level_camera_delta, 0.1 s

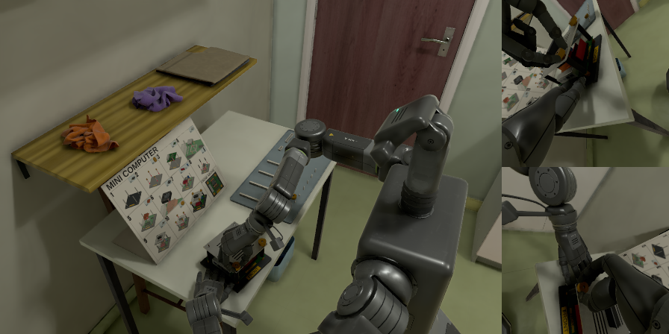R -40 892 653, 0 100 0, -98 0 -22, 13, tips 12 31 124, 25 58 124, 5 61 126, -10 43 56, -22 42 51. L -112 1001 587, -18 98 9, -14 7 -99, 30, tips 55 -104 74, 27 -144 96, 4 -154 101, -18 -145 97, -40 -123 85. Base. Camera 990, 0 64 77, 100 0 0

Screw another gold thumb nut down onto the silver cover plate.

R499500501501500500488t512524492i497491497m500484492r500500500l500500500 L501513493491500500485i503509509m503514514r500500500l500501500 B500500500
